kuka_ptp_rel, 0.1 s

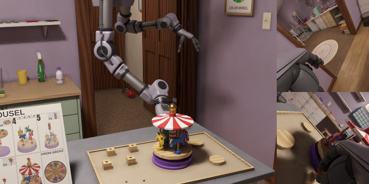R joints -10 3 62 -61 -50 95, 325 -407 55, -7 -27 -96, 55 -81 19, 2, tips 15 40 124, 21 59 125, 5 55 125, -11 40 63, -27 37 56. L joints -29 31 131 12 -59 25, 359 351 311, 7 0 -100, -100 -2 -7, 96, tips 15 12 123, 26 -105 124, 5 -106 125, -16 -106 122, -40 -102 103. Torso joints 736. Base. Camera 483 -1648 612, -21 94 -28, 98 21 -2

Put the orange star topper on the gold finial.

R: GRIP(0.2)
R: SET_index({index_x -0.5, index_y -1.3, index_z -0.9})
R: SET_little({little_x 0.0, little_y 0.0, little_z -1.2})
